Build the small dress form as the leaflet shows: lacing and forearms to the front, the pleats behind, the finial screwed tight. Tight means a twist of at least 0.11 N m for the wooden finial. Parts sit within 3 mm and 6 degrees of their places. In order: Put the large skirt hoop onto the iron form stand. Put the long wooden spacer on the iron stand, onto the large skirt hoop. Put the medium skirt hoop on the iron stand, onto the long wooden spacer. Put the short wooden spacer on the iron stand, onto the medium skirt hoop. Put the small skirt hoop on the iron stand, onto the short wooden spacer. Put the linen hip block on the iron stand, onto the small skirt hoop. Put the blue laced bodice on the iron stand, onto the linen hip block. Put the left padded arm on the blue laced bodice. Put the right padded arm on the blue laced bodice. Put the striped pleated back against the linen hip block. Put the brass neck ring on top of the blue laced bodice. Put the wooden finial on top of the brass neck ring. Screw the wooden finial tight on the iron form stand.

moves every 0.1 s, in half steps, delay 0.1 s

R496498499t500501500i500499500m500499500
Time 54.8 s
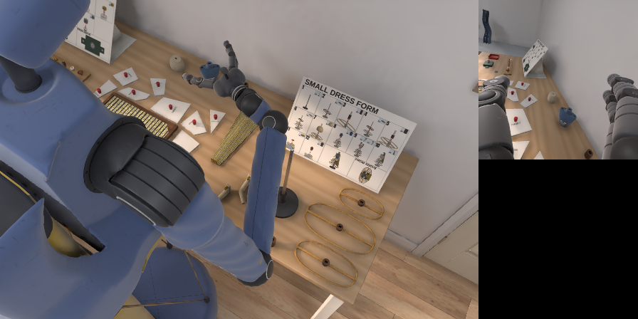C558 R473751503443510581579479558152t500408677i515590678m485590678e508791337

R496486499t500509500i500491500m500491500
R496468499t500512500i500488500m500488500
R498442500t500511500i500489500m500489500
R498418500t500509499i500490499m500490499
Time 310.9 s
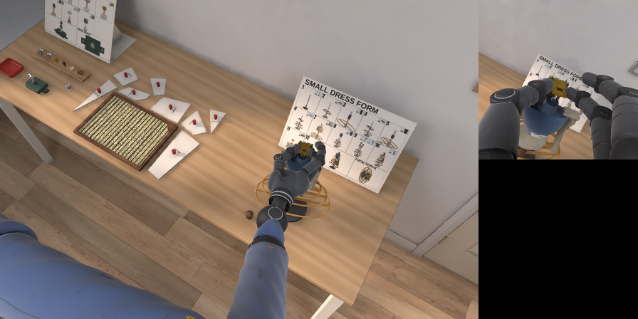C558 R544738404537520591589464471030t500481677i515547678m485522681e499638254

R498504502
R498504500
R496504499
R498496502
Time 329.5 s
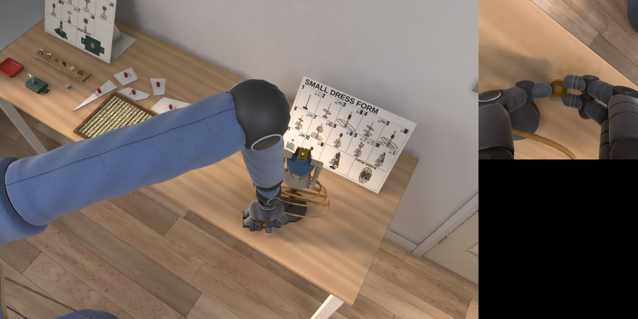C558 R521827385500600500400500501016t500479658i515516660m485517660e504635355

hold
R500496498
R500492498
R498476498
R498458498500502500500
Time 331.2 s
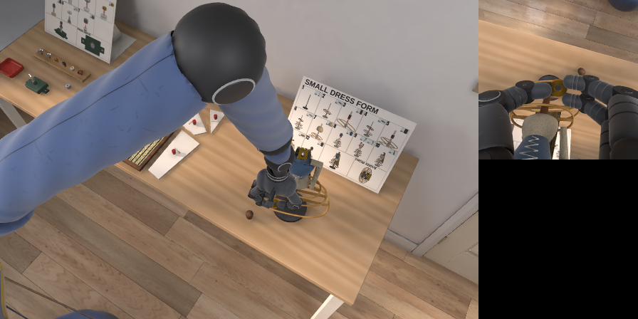C558 R526770380502600498407503536015t500479658i515516660m485517660e490587341

R520396535502514502500
R521398541502516502500
R522402547502518502500
R525406554502520502500
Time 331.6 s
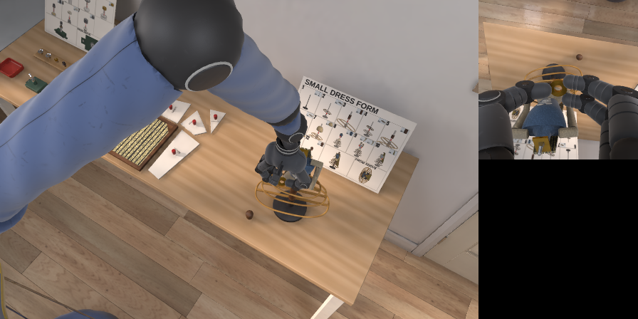C558 R530749388501600499412501547015t500479658i515516660m485517660e483575335

R530414560502522500500
R536426563502524498500
R543448556500526500500
R546472546500526500500
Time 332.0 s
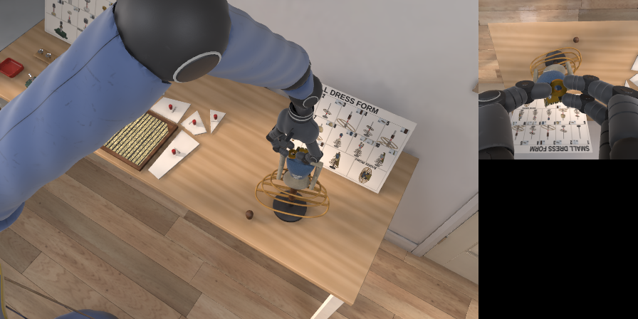C558 R538732401501600500420501561015t500479658i515516660m485517660e480570334

R545496530500520500500
R535510511500514500500
R518510498500508500500e516528520
hold
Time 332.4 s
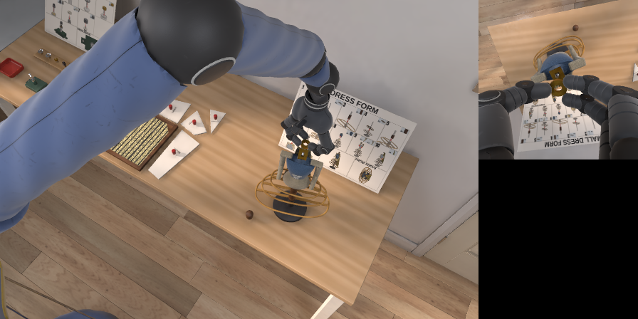C558 R546733406500600500430500571015t500479658i515516660m485517660e483575337

hold
hold
hold
hold
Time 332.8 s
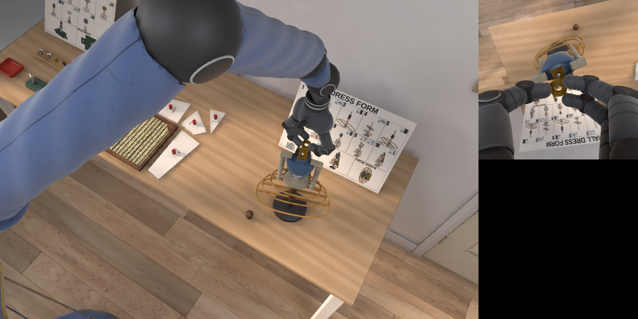C558 R546732406500600500430500571015t500479658i515516660m485517660e483575338

R500500498
hold
hold
R498496498
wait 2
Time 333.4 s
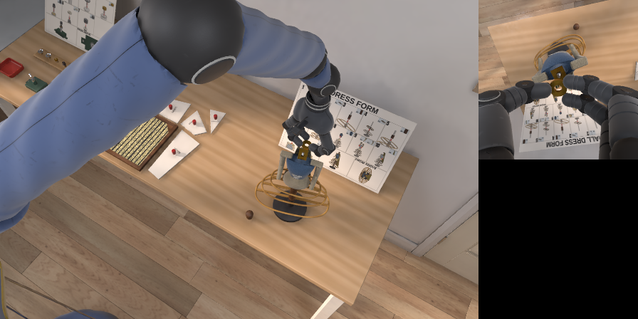C558 R547733406500600500430500571015t500479658i515516660m485517660e483576338

R499498496
R497502496
R495504495
R495506495
R495506493
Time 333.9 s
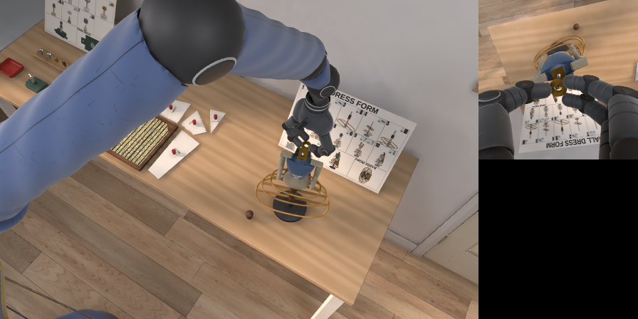C558 R546734406500600500430500571015t500479658i515516660m485517660e483576338

R495506493
R495506493
R497506494
R497508496
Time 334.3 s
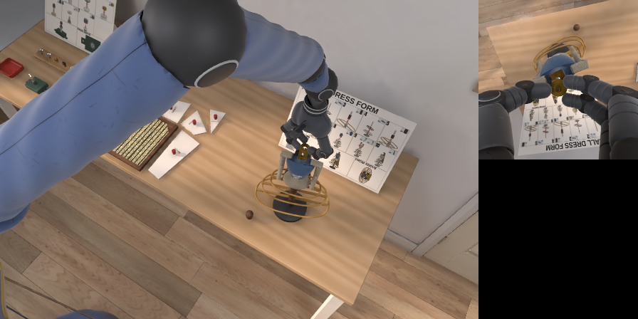C558 R546736405500600500430500571015t500479658i515516660m485517660e484577338

R497508496
R497506496
R497506496
R497508496
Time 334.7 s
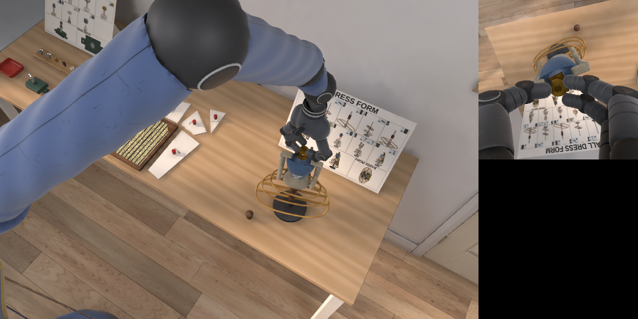C558 R545738405500600500430500571015t500479658i515516660m485517660e485578338

R498508498
R498508498
R498508498
R496508498
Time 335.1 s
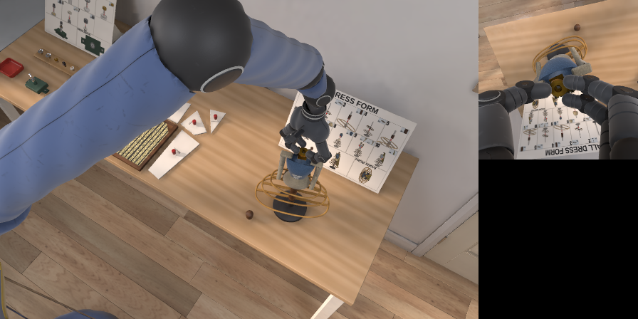C558 R545741405500600500430500571015t500479658i515516660m485517660e486580339

R498506498
R498506498
R499506496
R499506496
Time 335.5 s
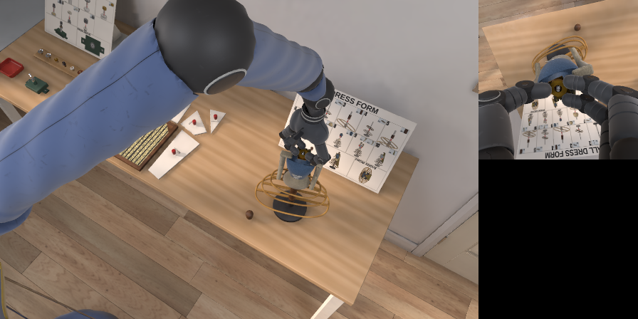C558 R545743405500600500430500571015t500479658i515516660m485517660e486581339

R498506498
R498504498
R498496498
hold
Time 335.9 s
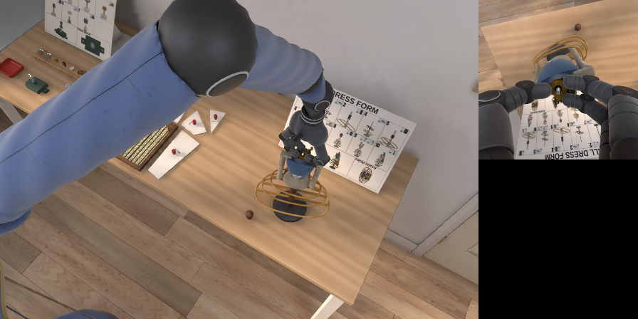C558 R545744405500600500430500571015t500479658i515516660m485517660e487582339

hold
hold
hold
hold
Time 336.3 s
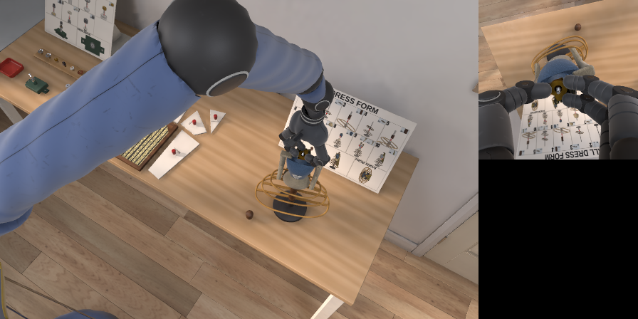C558 R545744405500600500430500571015t500479658i515516660m485517660e487582339

Ri500497499m500496498
Rt500502500i500499500m500498499
Rt500499500i500501500m500501500
Rt500498500i500502500m500502500
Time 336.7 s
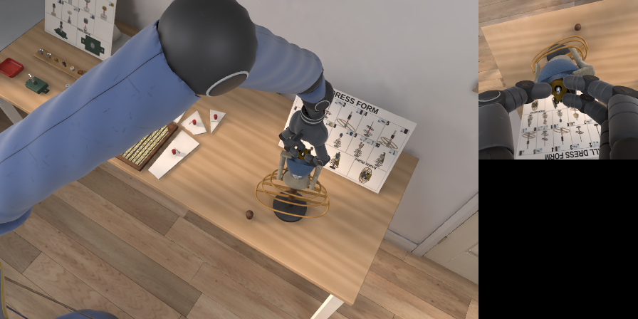C558 R545744405500600500430500571015t500479658i515516660m485517660e487582339

Rt500496500i500504500m500504500
Rt500495500i500507500m500506500
Rt500488500i500514500m500514500
Ri500514500m500513500
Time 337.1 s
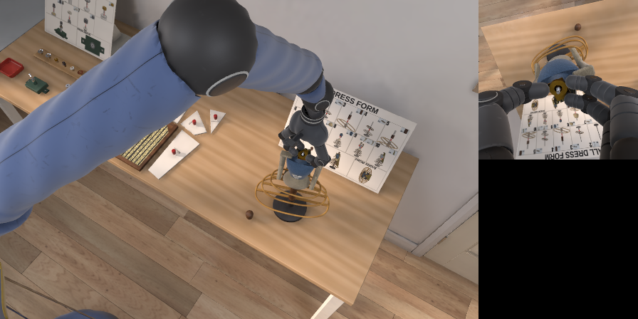C558 R545744405500600500430500571024t500474658i515521660m485521660e487582339

hold
hold
Rt500499501
Rm500501500
hold
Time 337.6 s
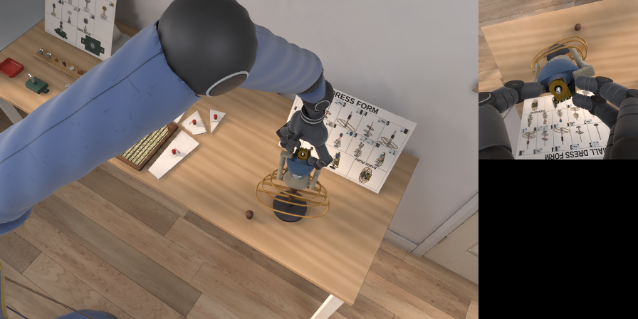C558 R545744405500600500430500571046t500465659i515533660m485533660e487582339

R498484498
R498464498
R485448488502496500500t500500499
R465446475502490502500
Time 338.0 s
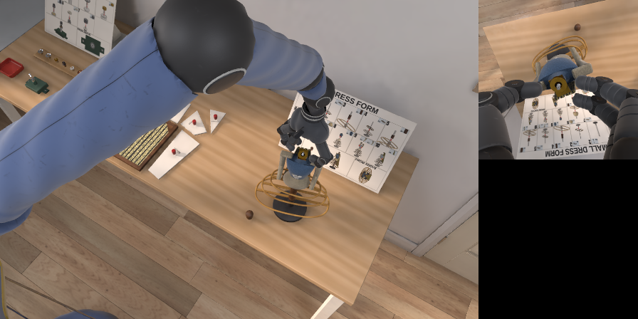C558 R545740405501600500430500571046t500465659i515533660m485533660e486580338

R439468460501486504500
R420498451501484504500
R413534454502486502500
R420558463502490502500e512516498
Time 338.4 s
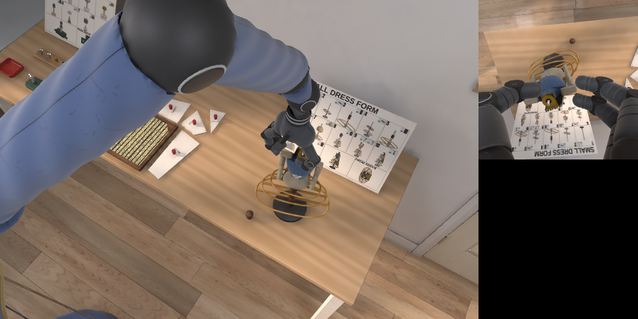C558 R532736397499600501423498564046t500465658i515533660m485533660e481571331

R429576473500494502500
R440586482500496502500
R449592489
R454598494
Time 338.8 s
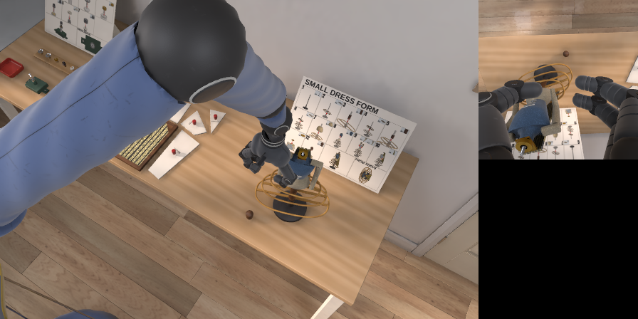C558 R518753392498600501420497560046t500465658i515534660m485533660e484575331

R464598499
R469602504500502500500
R477604505500502498500
R481604506
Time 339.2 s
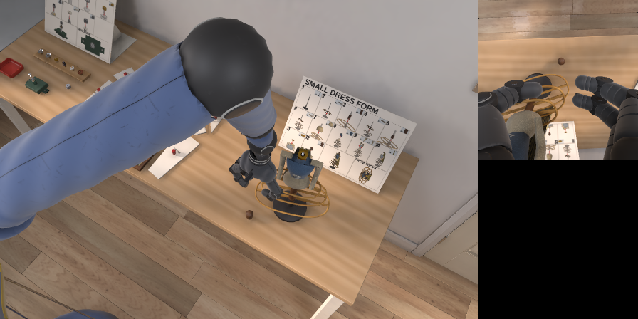C558 R511775393497600501421497561046t500465658i515534660m485533660e492590337

R485602506
R487602506500500498500
R493594507501498496500
R493582505501496496500
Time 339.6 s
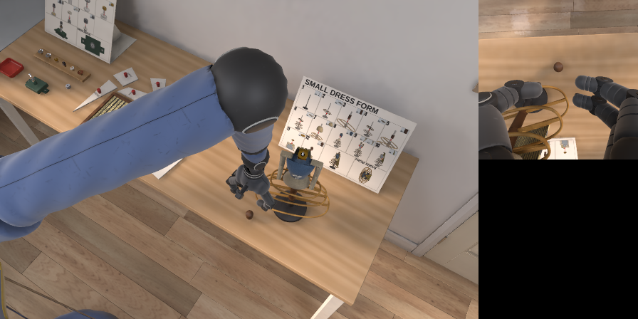C558 R509797395498600501421498561046t500465658i515534660m485533660e499609345

R496564501500496498500
R496548499500496498500
R498526500
R498508498
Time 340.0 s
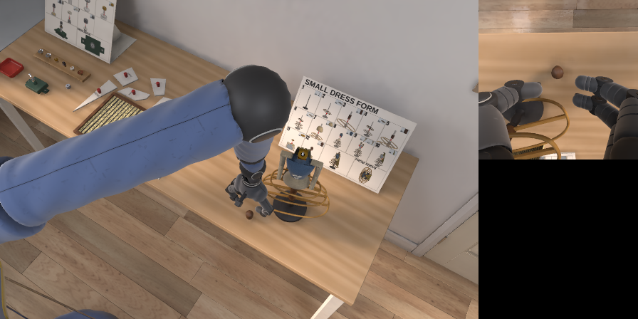C558 R508810396499600500419499558046t500465658i515534660m485533660e502622350

hold
hold
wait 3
R498496500
hold
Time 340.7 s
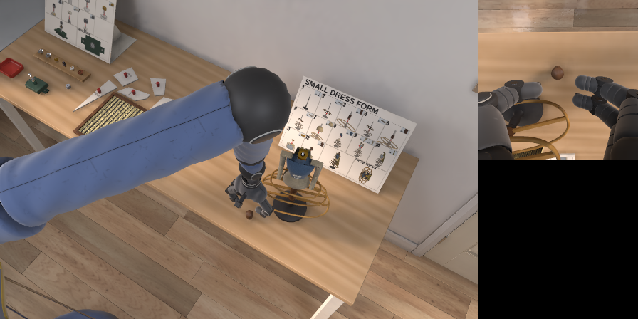C558 R509811396500600500419500558046t500465658i515534660m485533660e503623350

hold
R499508494
R499522492
R499534490
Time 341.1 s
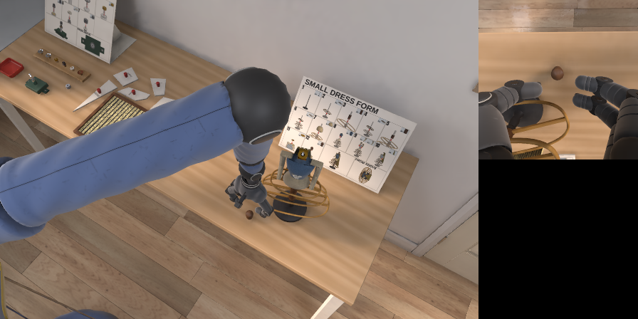C558 R508812395500600500419500558046t500465658i515534660m485533660e503624350

R501538492
R501538492498500500500
R499536494
R499530496
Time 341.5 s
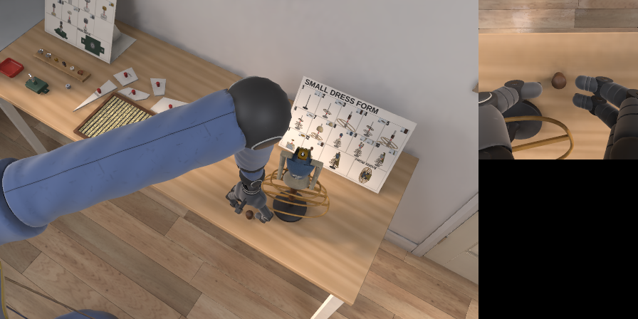C558 R509821394499600499419500558046t500465658i515534660m485533660e504631352

R496526498
R498520498
R500516498
R498514498
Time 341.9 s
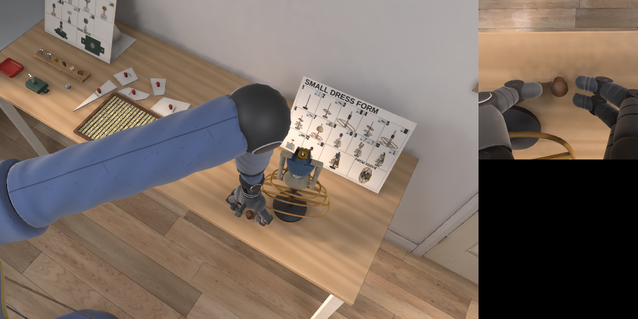C558 R509827394500600499419500558046t500465658i515534660m485533660e504636354

R498510498
hold
hold
hold
Rt500504500i500495500m500495500
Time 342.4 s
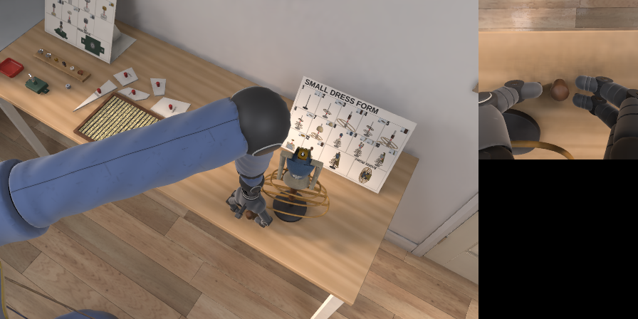C558 R509829394500600499419500558046t500465658i515534660m485533660e504639354

hold
Ri500495500m500495500
Rt500505500i500495500m500495500
Ri500495500m500495500
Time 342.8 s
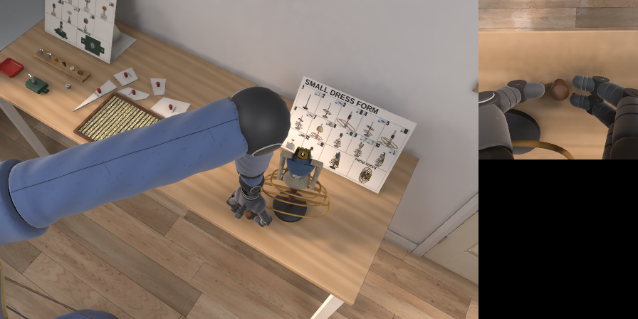C558 R509829394500600499419500558038t500469658i515529660m485529660e504639354

Rt500504500i500495500m500495500
Rt500503500i500495500m500495500
Rt500503500i500495500m500495500
Rt500503500i500495500m500495500
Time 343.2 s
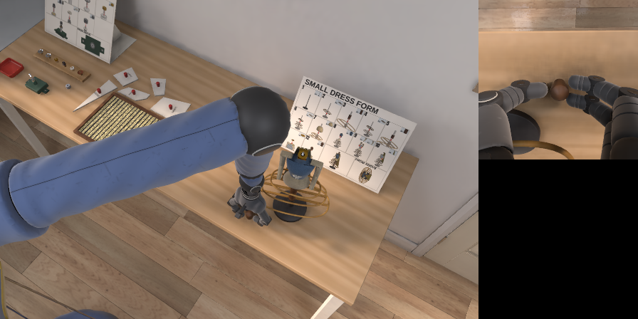C558 R509829394500600499419500558027t500473658i515523660m485523660e504639354

Rt500504500i500495500m500495500
Rt500504500i500495500m500495500
Rt500504500i500495500m500499500
Rt500499500i500495500m500501500
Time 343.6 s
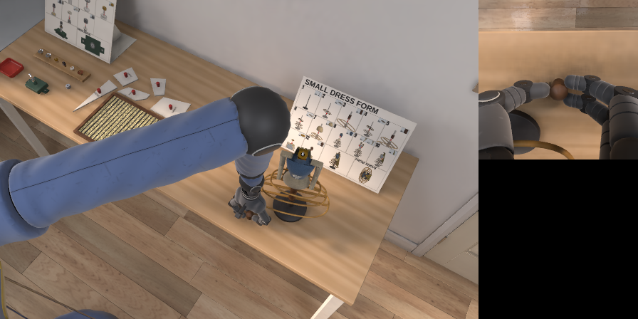C558 R509829394500600499419500558019t500477659i515517660m485519660e504639354

Rt500501499i500500499m500498499
Rt500503498i500499498m500496498
Rt500505498i500499498m500495498
Ri500497499
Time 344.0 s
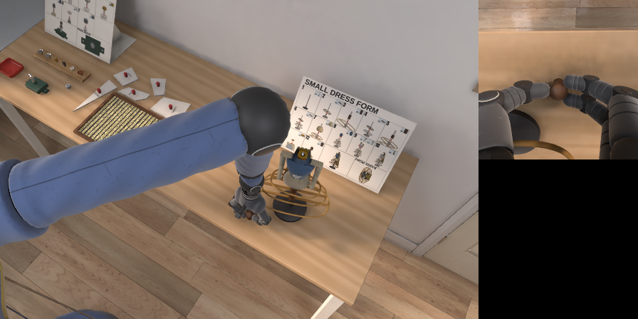C558 R509829394500600499419500558018t500477658i515517660m485518660e504639354

R498486498
R498468498
R497442496
R492420487
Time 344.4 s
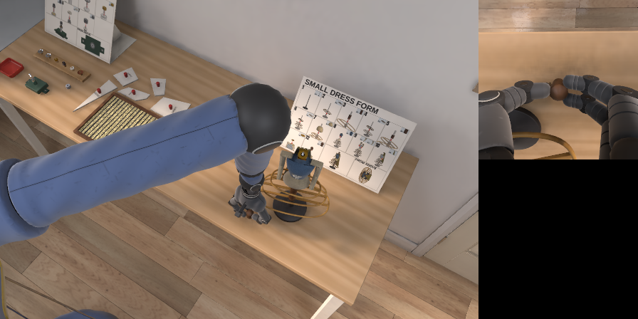C558 R509825394500600500419500558017t500477658i515516660m485518660e504636354

R488402480500494500500
R489394476500486500500t500505498i500497499m500495498
R493390477500482502500
R498388482500480502500
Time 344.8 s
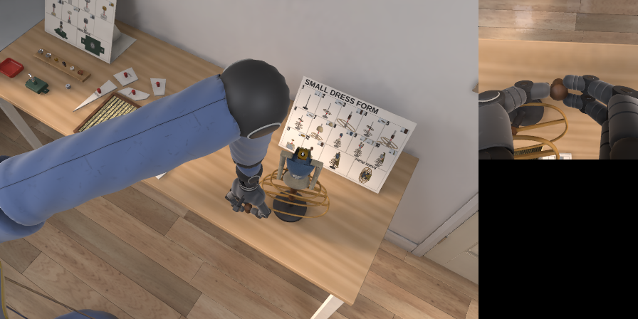C558 R507805391501600500415501553017t500478658i515516660m485518660e501618349

R506386489500478502500i500496498
R513388496500476502500
R518388502500476500500
R521390507498476500500
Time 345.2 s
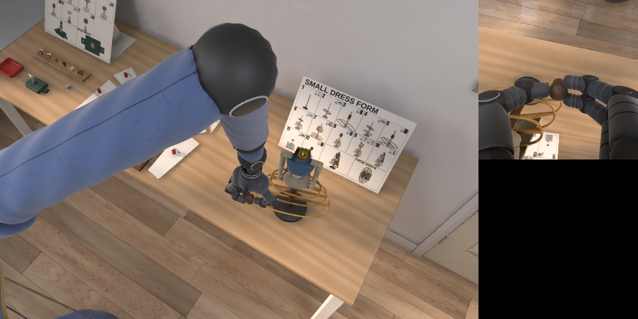C558 R508782389500600500408500539017t500478658i515516660m485518660e495597344

R527390510498478500500
R533392512500478502500
R536396517500478502500
R542398520500478500500
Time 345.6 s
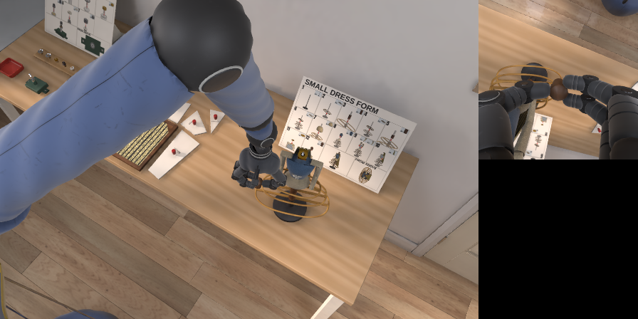C558 R514760391500600500403500523017t500478658i515516660m485518660e486580339

R547400524498476498500e465456508
R553404529500476500500e466464516
R558412532500476500500e475476521
R566420535500476500500
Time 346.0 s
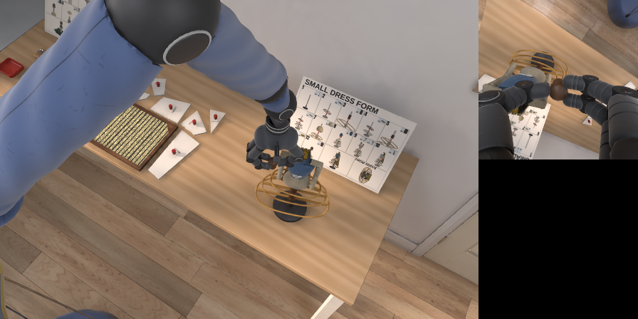C558 R525740397501600500400501506017t500478658i515516659m485518660e477568338

R570436533500476500500
R571460531500478500500
R563482524500482500500
R550498517500484502500
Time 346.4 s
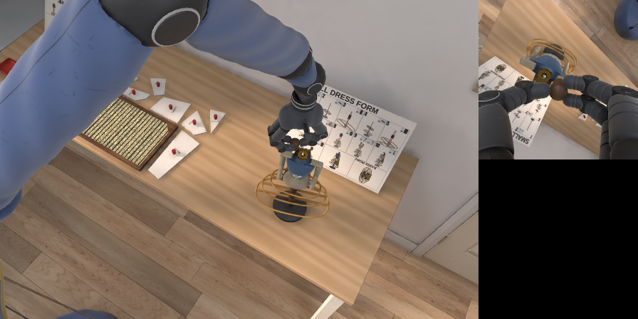C558 R540729404500600500401500489017t500478658i515516659m485518660e474566343

R531504508
R512502502500496500500
hold
R497494496502500498500
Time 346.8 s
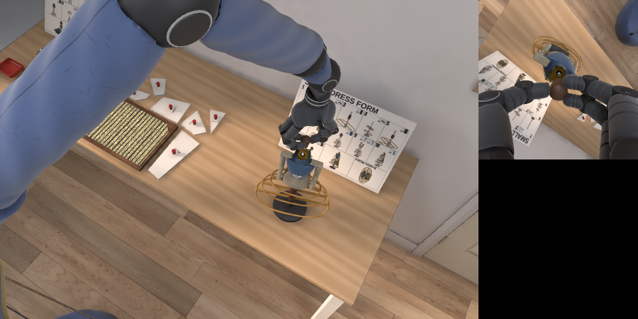C558 R545730406499600499401499484017t500478658i515515659m485518660e476570347

hold
hold
hold
R500502498
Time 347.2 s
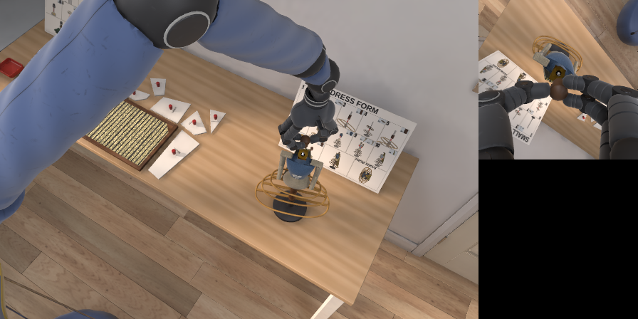C558 R545730406500600500401500484017t500478658i515515659m485518660e476570346

R499506496
R499508494
R499506494
R499506494
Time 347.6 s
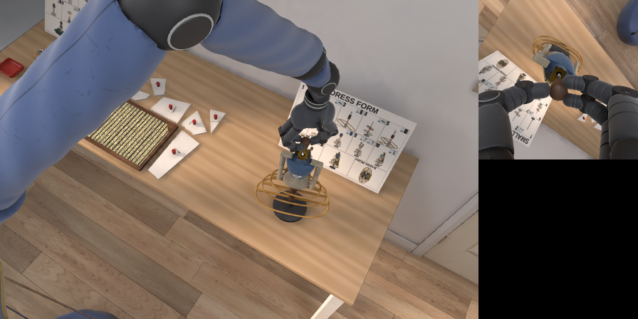C558 R546732406500600500401500484017t500478658i515515659m485518660e477570346

R499508494
R499508494500500498500
R499508494
R497506494
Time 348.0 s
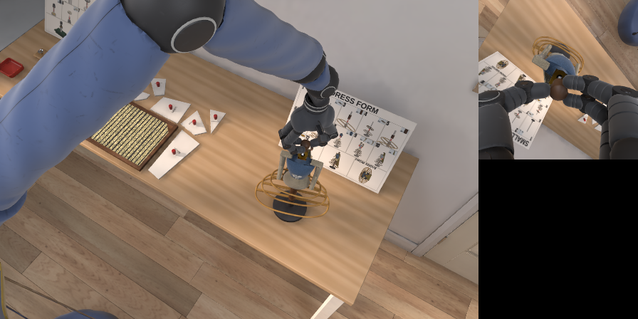C558 R546734405500600500401500484017t500478658i515515659m485518660e478572346

R497508496
R499508496
R499508496
R501506496
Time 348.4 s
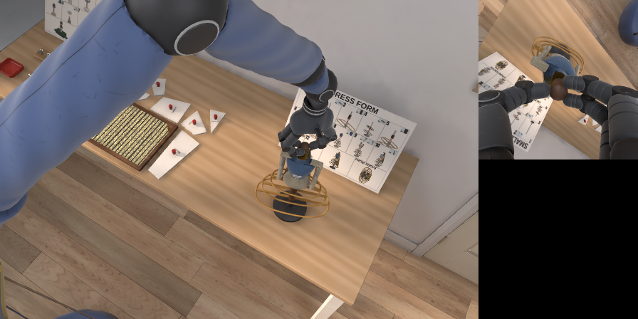C558 R546736405500600500401500484017t500478658i515515659m485518660e478573346

R498506498
R498508498
R498508498t500504499i500499500m500496499
R498508498
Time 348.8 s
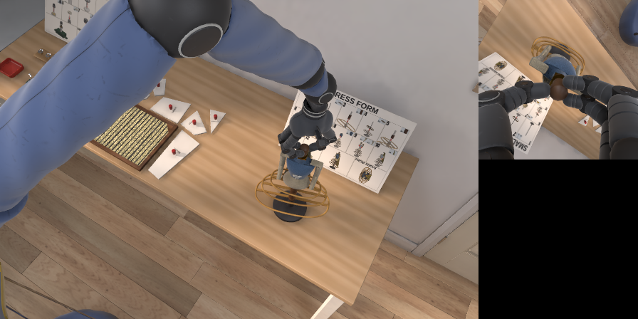C558 R546738405500600500401500484017t500478658i515515659m485518660e479574347

R498496498t500504498
Ri500497499m500495498
hold
hold
